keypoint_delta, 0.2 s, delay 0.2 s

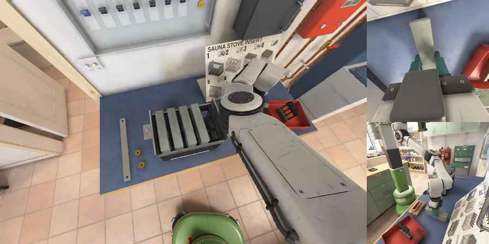R 356 599 377, -1 100 0, 96 1 27, 36. Camera 650, 0 91 41, 100 0 0

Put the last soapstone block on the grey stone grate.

R500489500514501505487501497
